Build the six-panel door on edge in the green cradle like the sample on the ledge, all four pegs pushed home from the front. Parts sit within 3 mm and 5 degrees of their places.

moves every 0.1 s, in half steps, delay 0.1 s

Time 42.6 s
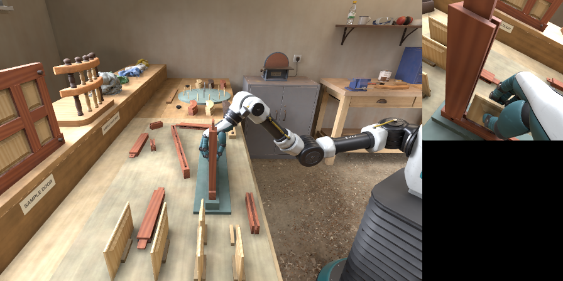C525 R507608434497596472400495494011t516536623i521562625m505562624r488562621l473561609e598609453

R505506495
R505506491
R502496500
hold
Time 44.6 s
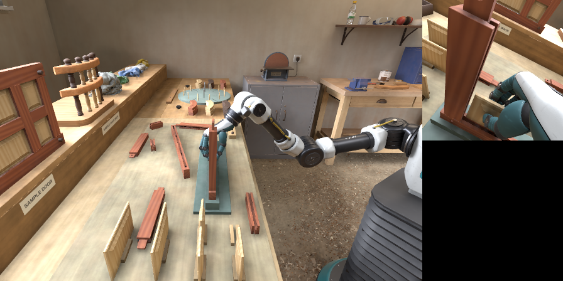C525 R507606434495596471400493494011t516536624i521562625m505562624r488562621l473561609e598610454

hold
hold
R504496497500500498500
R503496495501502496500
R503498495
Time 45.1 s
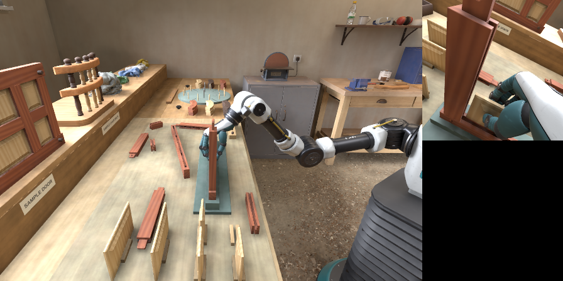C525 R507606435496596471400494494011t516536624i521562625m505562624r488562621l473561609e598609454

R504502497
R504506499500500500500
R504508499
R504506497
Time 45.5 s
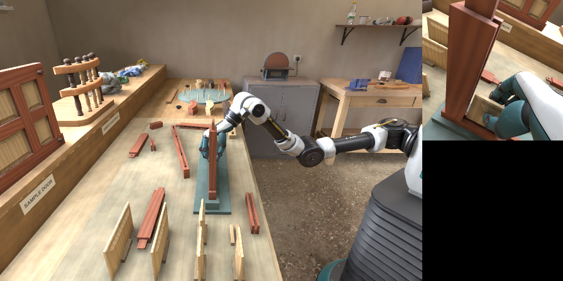C525 R507608434497596471400496495011t516536624i521562625m505562624r488561621l473561609e598609453

R503504491
R504496499
hold
R503496504
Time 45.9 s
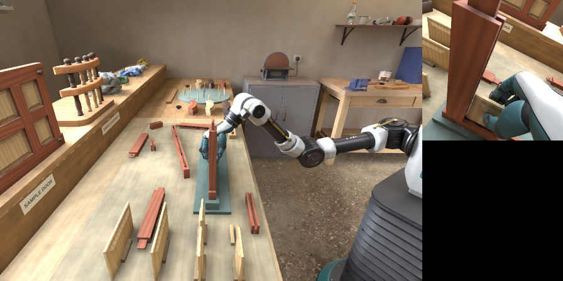C525 R507608434497596471400496495011t516536624i521562625m505562624r488562621l473561609e598609453

hold
hold
hold
R504490501500500502500
R503486504498500502500t500518493m499496499
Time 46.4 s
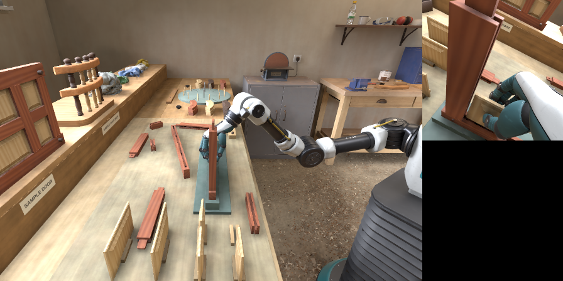C525 R507608434497596471400496495011t516536624i521562625m505562624r488561621l473561609e598609453

hold
hold
hold
hold
hold
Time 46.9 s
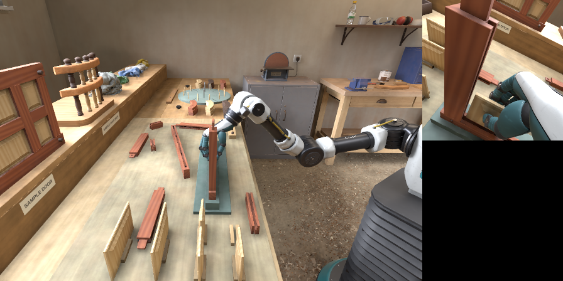C525 R507607434497595471400495495011t516536623i521562625m503562625r488561621l473561609e598609453

R504494497
hold
hold
R504496499
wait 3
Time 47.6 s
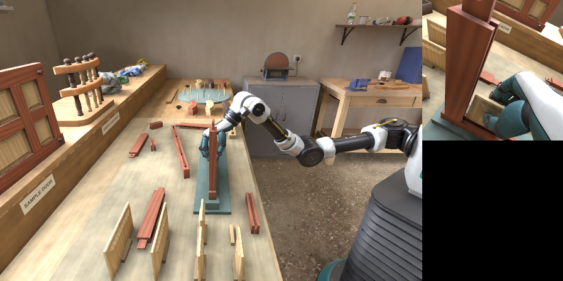C525 R507607434496595470400495495011t516536623i521562625m503562625r488561621l473561609e598609453

R504494499502498502500
R504496499
R504500499
R504506499
R504508499
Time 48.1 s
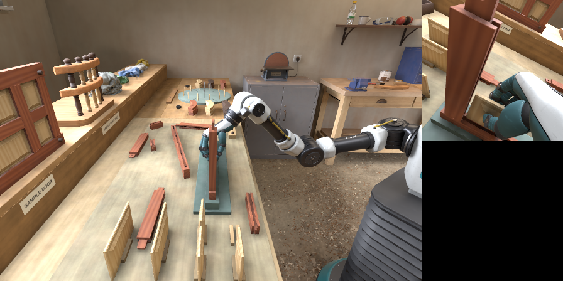C525 R507607434496596471400494494011t516536623i521562625m503562625r488561621l473561609e598610453

R505506495
R505506491
R502496500500500500500
hold
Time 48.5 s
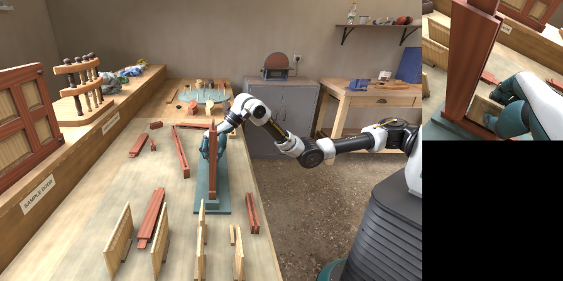C525 R507608434495596471400494494011t516536623i521562625m503562625r488561621l473561609e598610453

hold
Ri499487496m501496499r500498500
hold
hold
R506492501499500496500
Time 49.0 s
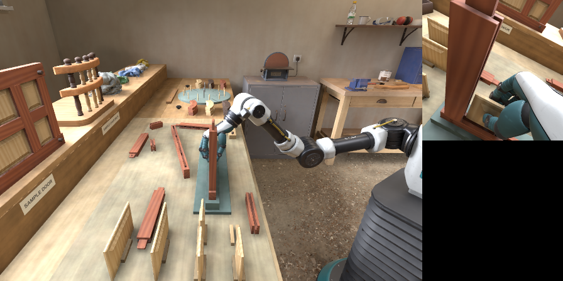C525 R507608434496596471400494494011t516536623i521562625m504562625r488562622l473561609e598610453

R506486501499500494500
hold
hold
hold
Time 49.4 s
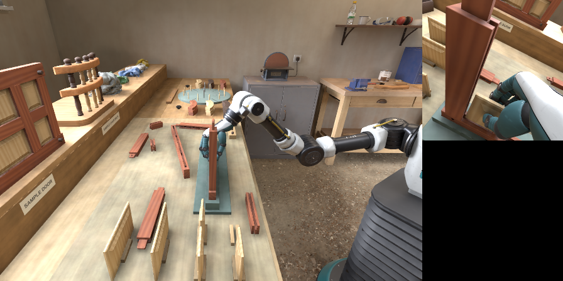C525 R507607434498596471400497494011t516536623i521562625m504562625r488562622l473561609e598608453

R504494499502500500500
hold
R504492499504502499500
R504498499
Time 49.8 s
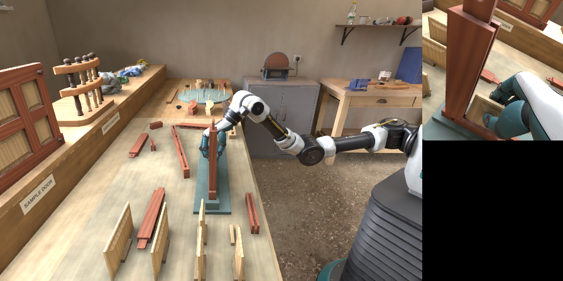C525 R507606434499596472400497495011t516536623i521562625m504562625r488562622l473561609e598607452

R504502497
R504508497
R504508497
R503506495
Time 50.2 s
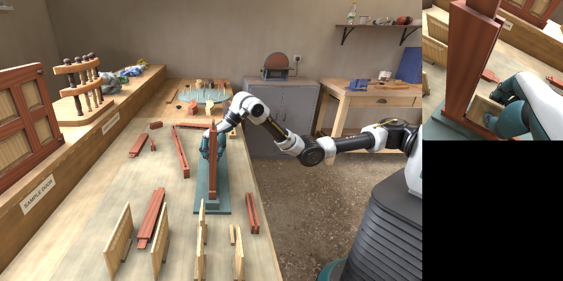C525 R507608434499596473400497495011t516536623i521562625m504562625r488562622l473561609e598608452

R505498491
R504496487
R504496487
R504498489
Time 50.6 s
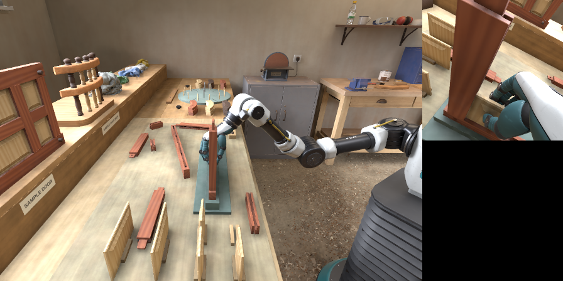C525 R507609432499596473400497495011t516536623i521562625m504562625r488562622l473561609e598609451

R503500493
R504502497
hold
hold
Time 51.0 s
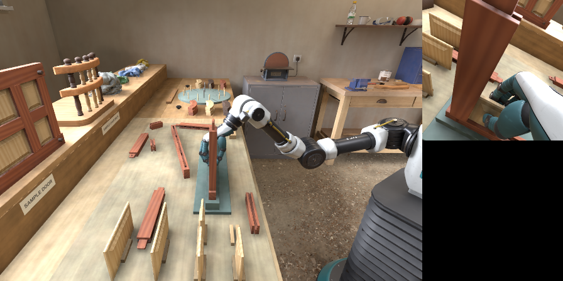C525 R507610431499596473400497495011t516536623i521562625m504562625r488562622l473561609e598609450

hold
Rt500510497i500493498m500498499
Rt500501500i500499500m500499500r500499500
Rt500498500i500502500m500502500r500502500l500502500
Rt500496500i500504500m500504500r500505500l500505500
Rt500496500i500505500m500505500r500505500l500506500
Rt500497500r500504500l500504500
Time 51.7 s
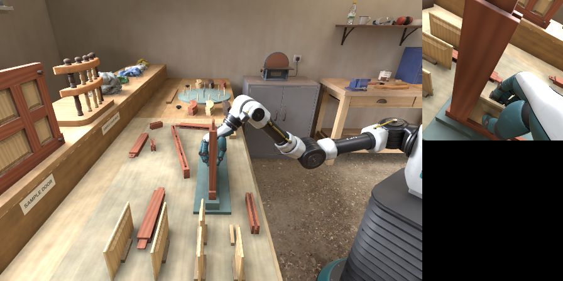C525 R507610431499596473400497495017t516533624i521565625m504565625r488565622l473564609e598609451

Rt500495500i500501500m500501500r500503500l500505500
R504496499
R504486501t499496500
R503466506
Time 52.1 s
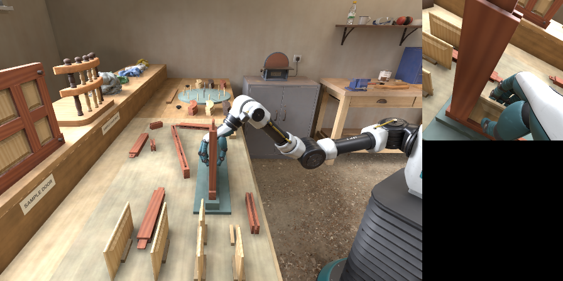C525 R507610431499596473400497495024t516528624i521567625m504567625r488568622l473570609e598609451

R503446508
R505438509
R505442509502498502500t500492500i500507500m500507500r500506499l500507500
R505450509508496501500
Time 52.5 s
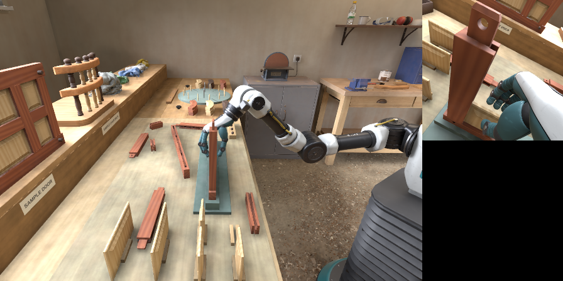C525 R507600433499596473400497495025t515527624i521567625m504567625r488569622l473570609e598602450

R505458507514492502500
R507468505518490501500r500502500
R509480503516490502500
hold
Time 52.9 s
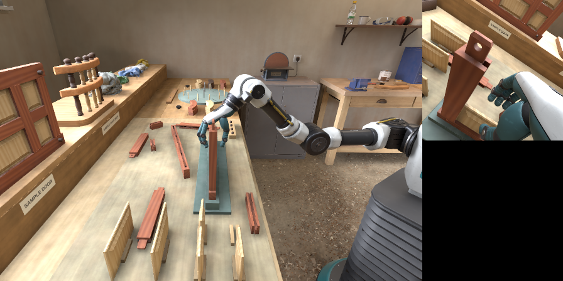C525 R508593435499599483401497489040t515519624i521574625m504574625r488574621l473577609e597593448

hold
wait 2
R504494499
B503497498
B508493494
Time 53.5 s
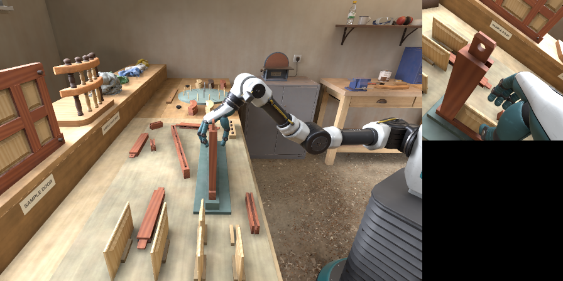C525 R508593435499599485401497488040t515519624i521574625m504574625r488575621l473577609e597591447

B514487488
B521480483
B527474478
B532470475
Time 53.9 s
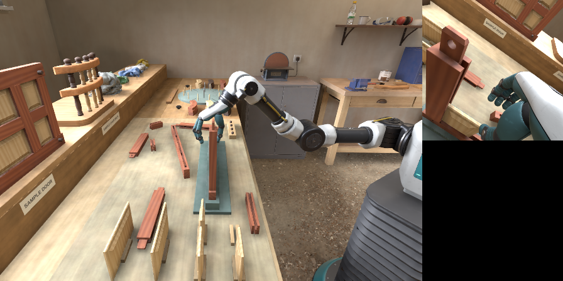C525 R502592442499599485400497491040t515519624i521574625m504574625r488575621l473577609e591591452

B535466471
B539462468
B542459465
B543458464
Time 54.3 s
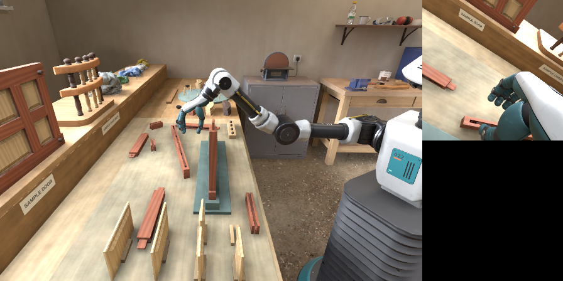C525 R483593464497599485400497499040t515519624i521574625m504574625r488575621l473577609e573591466

B545456463
B546455463
B544457464
B542459465
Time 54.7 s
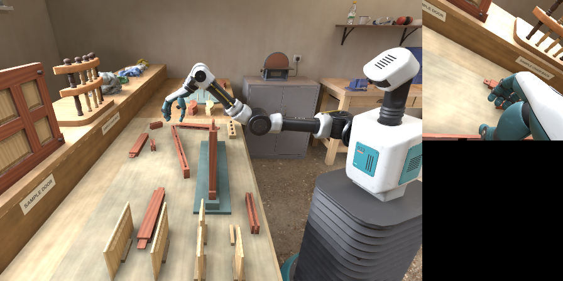C525 R459593499496599485401497511040t515519624i521574625m504574625r488575621l473577609e547591492

B540461466
B537464469
B533468473
B528474478
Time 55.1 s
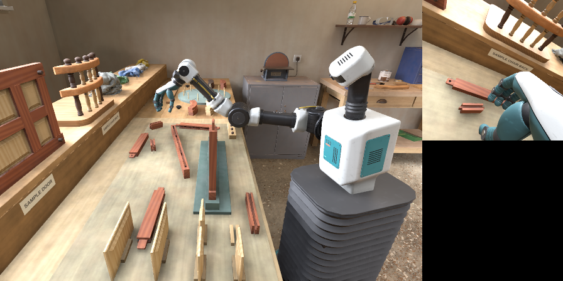C525 R444593527494599486402497520040t515519624i521574625m504574625r488575621l473577609e532592511

B523479482
B517484486
B510490491
B504496496
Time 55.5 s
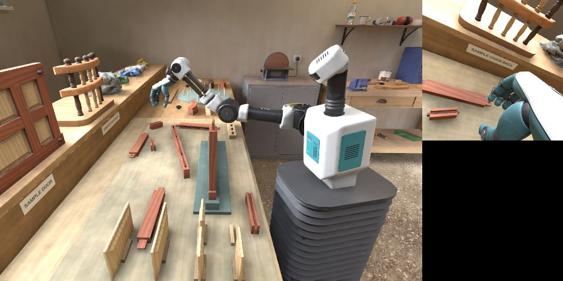C525 R438593542494599486403497525040t515519624i521574625m504574625r488575621l473577609e526592520

hold
hold
hold
hold
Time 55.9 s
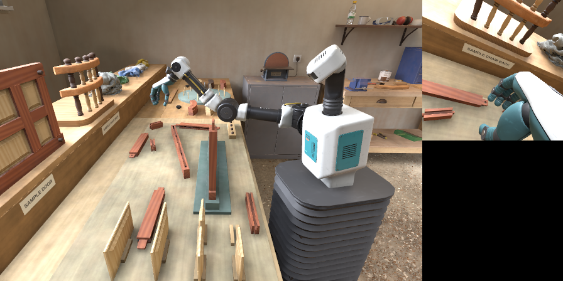C525 R438592543493599486403497525040t515519624i521574625m504574625r488575621l473577609e525592521

hold
hold
hold
hold
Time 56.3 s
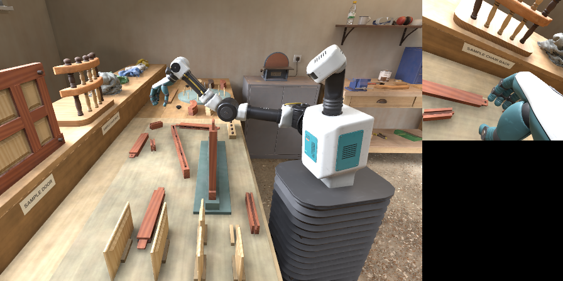C525 R437593544494599486403497526040t515519624i521574625m504574625r488575621l473577609e525591521

hold
hold
R498520484504490497500
R493544469506480497500
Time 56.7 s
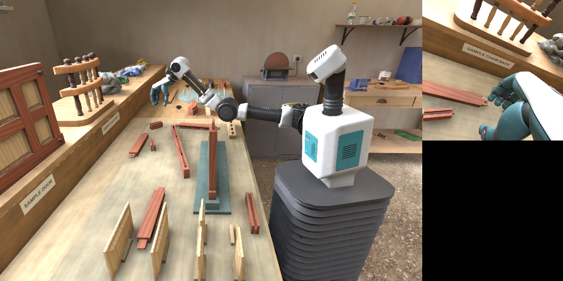C525 R437593544494599486403497525040t515519624i521574625m504574625r488575621l473577609e525591521

R487566453507470495500
R484572448509466495500
R484578446510464497500
R484582444510462499500
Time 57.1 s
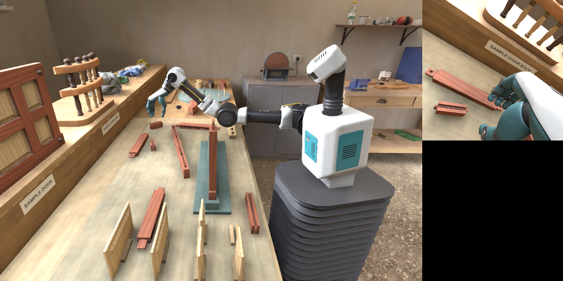C525 R434610533500600492400500500040t515519624i521574625m504574625r488575621l473577609e524599518

R486582445510464501500
R486576445509466503500
R489564455507472503500
R493544467505480503500
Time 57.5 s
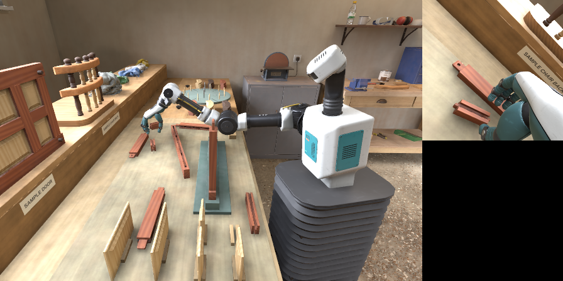C525 R430626523501600499403500476040t515519624i521574625m504574625r488575621l473577609e525606514

R499522482502490502500
R503504493
hold
hold
hold
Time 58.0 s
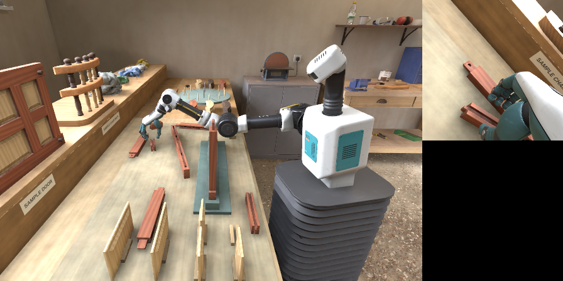C525 R430629521500600500404500472040t515519624i521574625m504574625r488575621l473577609e525608513

hold
hold
R504496499
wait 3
R506520497
R508544497t500504500i500497500m500497500r500497500l500496500
R508556497500498500500i500498500m500499500
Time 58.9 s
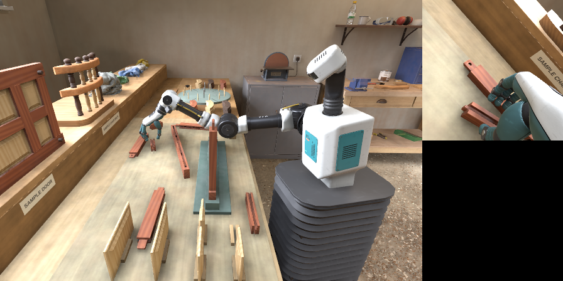C525 R430632521500600500404500472040t515519624i521574625m504574625r488575621l473577609e525609513

R504542497i500497500m500497500r500497500
R504524497t500503500m500499500
Rt500499500i501500500m500500501
Rt500504500i500498500m500499500
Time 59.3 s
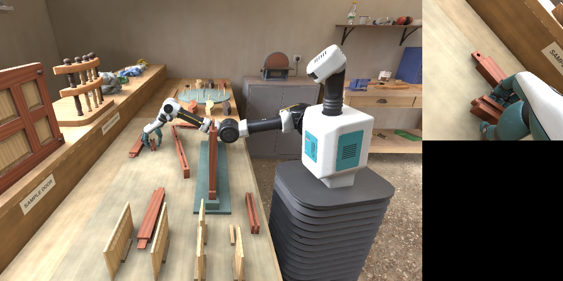C525 R430641521500600500404500471033t515523624i521571625m504571625r488571621l473573609e527616514

Rt500503501i500496500m500495500r500496500l500496500
Rt500510500i500488500m500487499r500488500l500489500
Rt500508500i500491500m500491500r500491500l499491500
R504496499t500505499i500497499m500499499r500494500l500494500
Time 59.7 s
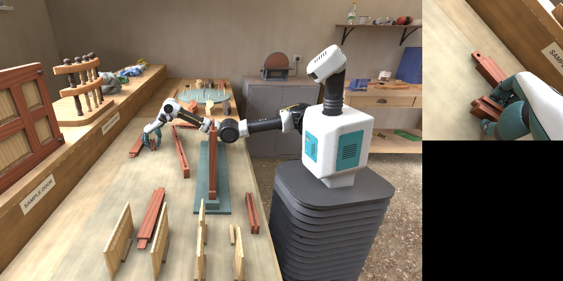C525 R430641521500600500404500471021t515528625i521565626m504564626r487565622l473566609e527616514

Rt501510497i499498498m500501499r500499500
Rt501514496i499496498m500500499
Rt501512496m500498499r500498499
R504492497500494500500t500511497i500492498m500496499l500499500
